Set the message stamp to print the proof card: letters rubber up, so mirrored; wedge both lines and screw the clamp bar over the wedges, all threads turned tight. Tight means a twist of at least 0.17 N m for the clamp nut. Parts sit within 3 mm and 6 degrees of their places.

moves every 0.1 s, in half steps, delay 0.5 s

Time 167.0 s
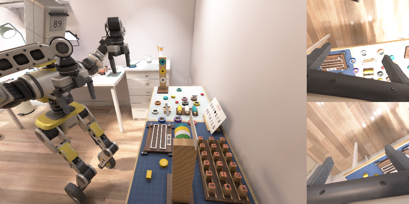C531 R423569369500600500546500589110e367526325 L452557440500600500546500589110e438514509

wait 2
L496502495497498503500
L491504489493494505500
L486506482491490508500
L480508474487486515500
L473508468484482518500
L466508463482478523500
L461504456478472529500
L459498451476466535500
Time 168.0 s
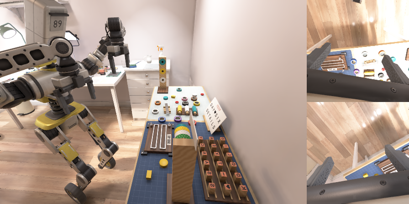C531 R424569369500600500546500589110e367526325 L450557438497600497543504590110e438514510

L454490446477462543500
L450482441476458550500
L453470438477454558500
L457456438479450566500e517532510
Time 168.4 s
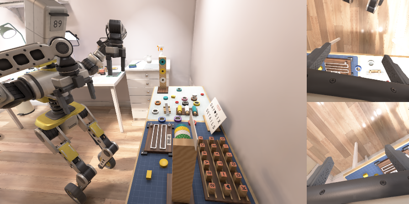C531 R423569369500600500546500589110e367526325 L444559430483597483527521594110e440517510

L465444437481446576500e518536512
L479432437484444583500e516534511
L496424441487444589500e513534510
L516418447489446594500e511532510
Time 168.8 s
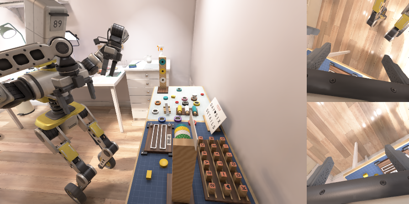C531 R424569369500600500546500589110e367526325 L433556418461582458486540590110e443522512

L539418454491448598500e511534510
L559424461492448602500e511534510
L580434469492450606500
L596448480493452608500
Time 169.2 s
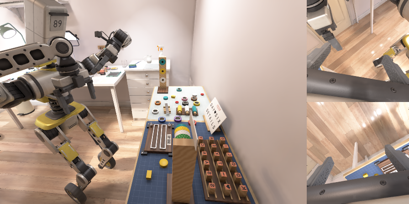C531 R424569369500600500546500589110e367526325 L427543404447546429431525568110e447529514

L612468490496452609500
L621490501496452611500
L621514512495454612500
L620540524495454612500
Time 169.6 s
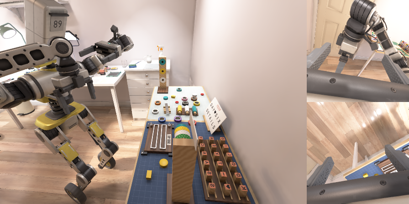C531 R424569369500600500546500589110e367526325 L437525394462504408413464534110e449536516

L613564533496454611500e502530510
L599584542496452609500e501526508
L583602549497450606500e501526508
L563616558499450601500e500524509
